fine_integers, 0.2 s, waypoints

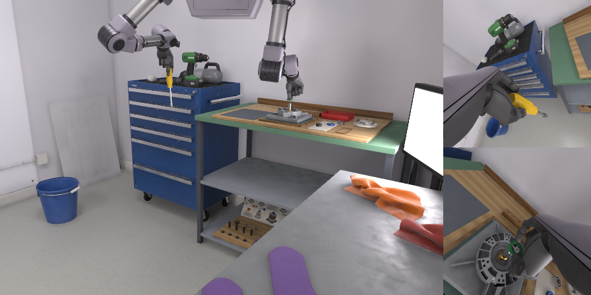R 415 -273 961, 0 0 -100, 96 -27 0, 13, tips 15 27 109, 23 66 110, 5 44 72, -11 40 65, -27 38 58. L 321 361 1088, 0 0 -100, -98 -17 0, 20, tips 15 -27 124, 22 -63 125, 5 -62 125, -12 -43 56, -28 -40 50. Base. Camera -1446 -301 1243, 94 20 -29, 21 -98 1
41468,-27254,96070,-25018,-18959,-17,1316,1513,2667,10856,2261,6601,10983,500,4364,7244,-1137,4047,6467,-2715,3801,5827,32091,36115,108764,24073,-20172,-6,2021,1465,-2749,12430,2189,-6309,12510,500,-6231,12503,-1177,-4276,5570,-2774,-4011,5050,0,0,0

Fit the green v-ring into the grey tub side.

41413,-27327,95172,-24692,-18711,458,1223,1520,2734,10836,2271,6497,10943,500,4364,7254,-1141,4046,6476,-2726,3777,5795,32100,36115,108801,24072,-20176,-6,553,2001,-6540,10739,1989,-4006,11508,500,-4633,11702,-1166,-4279,5563,-2753,-4018,5044,3,8,2
